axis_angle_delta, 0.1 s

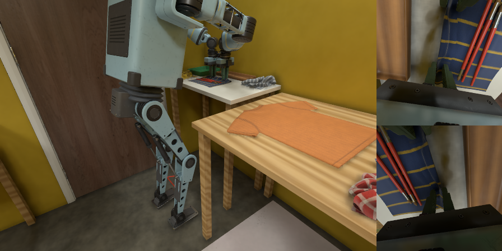R 507 7 823, -1 0 -100, 99 -12 -1, 16. L 516 127 823, 0 0 -100, -99 12 0, 16. Base. Camera -471 -869 1127, 54 72 -44, 78 -62 -6

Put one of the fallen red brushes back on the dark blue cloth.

right position: -0.1 0.0 1.4; rotation: 0.09 0.25 -0.96 0.1
left position: -0.1 0.0 1.3; rotation: 0.15 0.92 0.36 0.1
base: 0.0 0.0 0.0
